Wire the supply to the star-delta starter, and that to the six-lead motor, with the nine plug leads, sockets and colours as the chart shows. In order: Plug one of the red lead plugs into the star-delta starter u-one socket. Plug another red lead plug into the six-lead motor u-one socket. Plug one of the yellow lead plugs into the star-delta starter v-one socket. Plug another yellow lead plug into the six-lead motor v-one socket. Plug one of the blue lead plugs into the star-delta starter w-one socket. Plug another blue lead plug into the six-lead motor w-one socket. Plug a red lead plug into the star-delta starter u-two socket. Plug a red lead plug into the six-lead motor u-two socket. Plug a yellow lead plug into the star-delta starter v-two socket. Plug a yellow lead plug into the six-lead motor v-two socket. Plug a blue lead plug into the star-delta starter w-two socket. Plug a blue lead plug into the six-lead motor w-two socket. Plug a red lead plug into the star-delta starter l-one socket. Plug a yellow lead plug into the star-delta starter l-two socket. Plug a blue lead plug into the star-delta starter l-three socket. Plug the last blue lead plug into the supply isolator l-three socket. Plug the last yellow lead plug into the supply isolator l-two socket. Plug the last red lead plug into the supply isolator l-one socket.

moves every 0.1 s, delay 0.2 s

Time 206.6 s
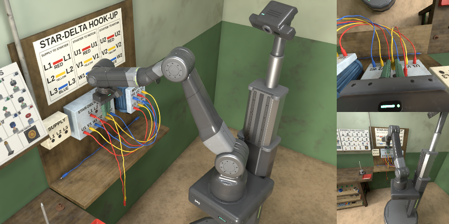C535 R429716555493600504445500417011e510629507

R499501501
hold
hold
hold
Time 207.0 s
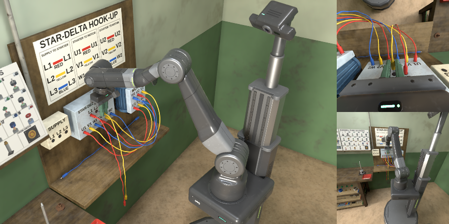C535 R426717556492600505445500417011e507631508

R498501501
R494502503
R493502504501500501500
R494500504
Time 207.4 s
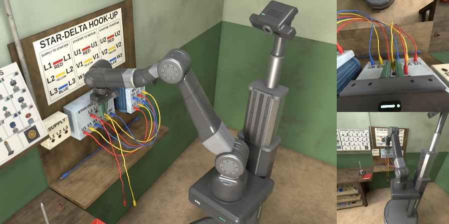C535 R426718557493600505445500417011e507631508

R494499504
R494499504
R493499505
R492499505
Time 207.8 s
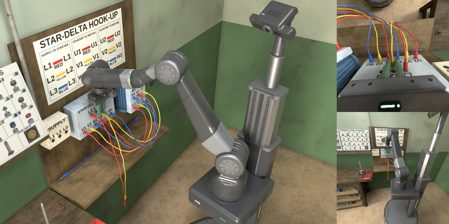C535 R423718558492600505445500417011e504633510

R491499506
R493499505
R493499505
hold
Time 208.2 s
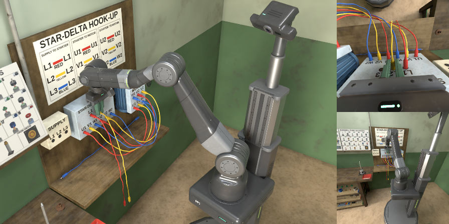C535 R421718559493600504445500417011e501636511

hold
hold
hold
hold
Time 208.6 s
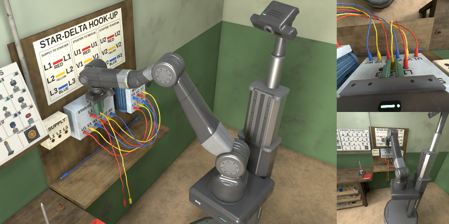C535 R421718560494600504445500417011e501636511

hold
R497499502
R499499501501500502514
R499499500501500502507
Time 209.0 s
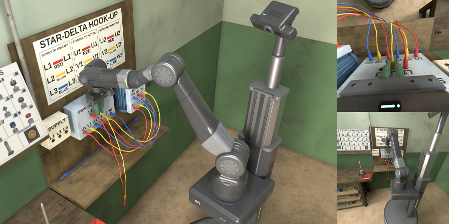C535 R421718560494600504445500417011e501636511

hold
hold
hold
hold
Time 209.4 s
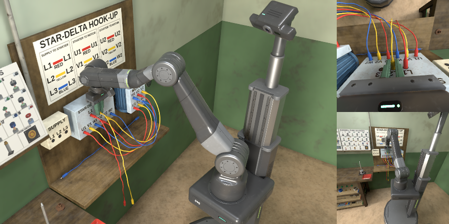C535 R421718560492600505445500417016e501635511

R502497499
R502493499
R502489498
R504481492
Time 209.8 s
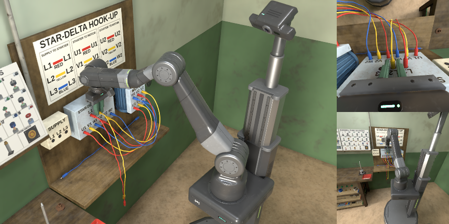C535 R420718560492600505445500417018e502635511

R505474485
R507470473500499500500
R509473463500497499540
R509482454500492499540
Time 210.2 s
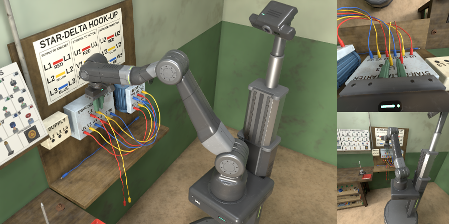C535 R422709555492600505445500417018e505632508

R509493449500486498540
R508504447500480498540
R508513448499476497540
R508517449499474497540
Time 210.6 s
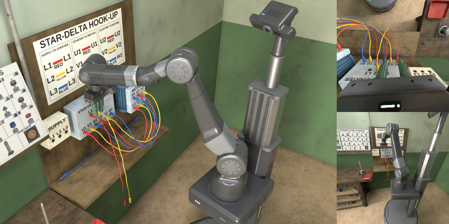C535 R425703535493600504459501409039e513626499

R507518450499473497540
R507518451499473497520
R505520454499473497500
R502522461501473496500
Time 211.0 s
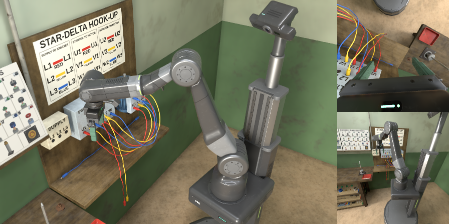C535 R428711513496600501498501400109e516624491

R497525471502473496500
R492527482503473495500
R489530492503473495500
R487532497504474496500
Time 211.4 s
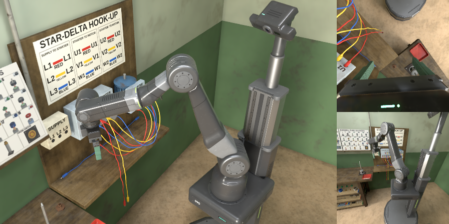C535 R428721497502600503538502408109e512625485

R486532499505474496500
R485532499505473495500
R485532500505473495500
R485533501505474496500
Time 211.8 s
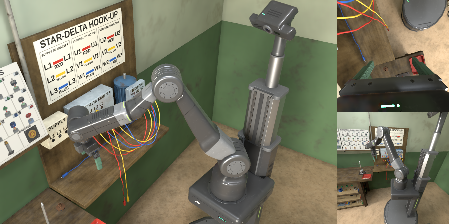C535 R421736496507599512572503431109e500633481

R484533503505474497500
R481533509505474497500
R478533515506474498500
R474534524506474499500
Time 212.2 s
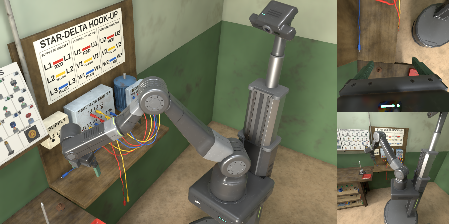C535 R414750497507597522594501465109e489643478

R471535532506474500500
R469536538505474501500
R467535539505475502500
R470531536505477502500
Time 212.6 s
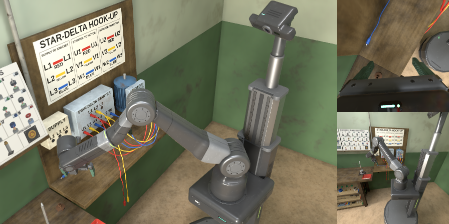C535 R401766508498595531600500505109e478655480

R475526530505481502500
R483518522503486501500
R489510514502491501500
R495503507
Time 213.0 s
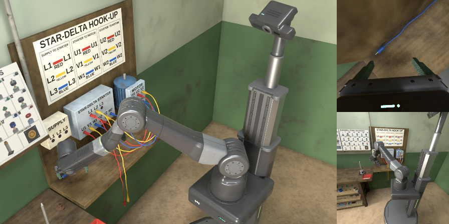C535 R389780523487593535593500536109e469669487

hold
hold
hold
R498506502
R495512504500500501500
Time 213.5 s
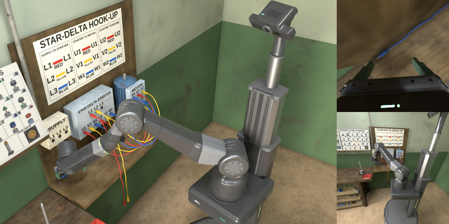C535 R387782525484592536591500541109e467672489

R496514504
R498511502
R499507501
R501504501
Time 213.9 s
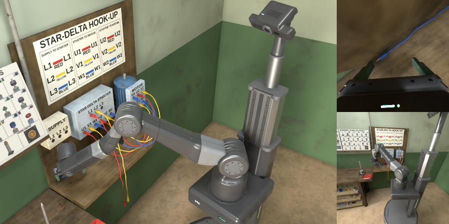C535 R385786526484592536591500541109e465676490

R503501503
R506500505
R510500503
R514500500
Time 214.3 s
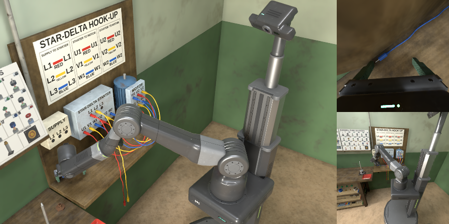C535 R385789527484592536591500541109e465678490

R517500497
R519500496499500500500
R519500495
R518500495498500499500
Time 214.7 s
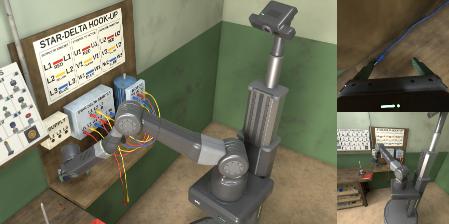C535 R389789527483592536591500541109e466674490

R511500496
hold
hold
hold
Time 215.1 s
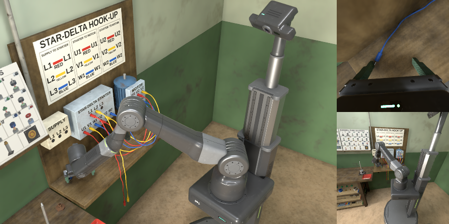C535 R396789526484593534591500542109e469670490

R500500496500509500500
R499500492500516500500
R497500491499518500500
R497500493499518500500
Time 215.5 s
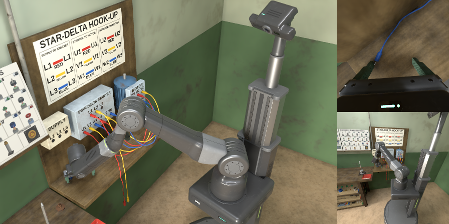C535 R396789525486593535593500537109e468670489

R499500498500516500500
R502500503500513500500
R503500510500508500500
R503500513500503500460
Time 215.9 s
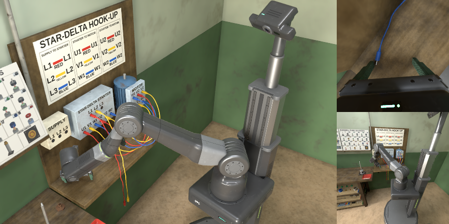C535 R395789522495593537599500513109e466675487

R502500510500501500460
R501500504501500500460
R501500501501500500460
R502500500500500500460
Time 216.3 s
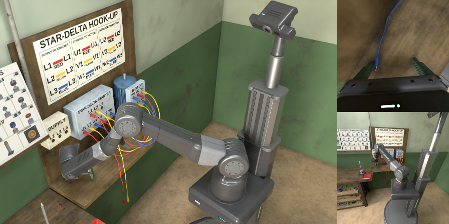C535 R395789526498593536600500506101e466675489

R501500500500500500460
R501500500500500500460
R501500500500500500460
R501500501500500500460
